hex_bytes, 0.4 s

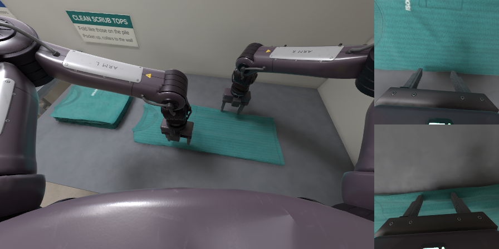R 218 532 424, 0 100 0, 98 0 -20, 72. L -35 508 248, 0 100 0, 98 0 -20, 72. Base. Head 0 57. Camera 567, 0 84 54, 100 0 0

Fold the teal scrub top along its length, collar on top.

8068048D780080080058181588A7A180080080058A800800800800800
